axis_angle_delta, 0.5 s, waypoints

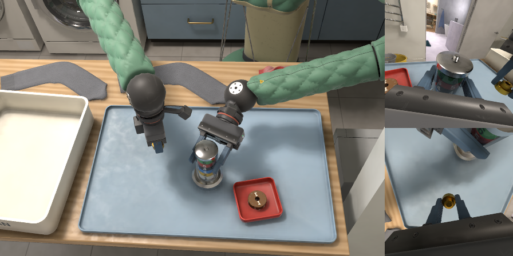R 936 -7 96, 0 0 -100, 80 60 0, 30. L 946 133 98, 96 -9 -25, -9 -100 0, 57. Camera 1428 386 1023, -50 -29 -82, -42 90 -6

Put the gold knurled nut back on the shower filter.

right position: 0.7 8.4 8.1; rotation: 0.00 0.00 1.00 31.5; gripper: 2.0
left position: 0.0 0.0 -0.3; rotation: 0.49 0.87 0.02 0.4; gripper: 4.8
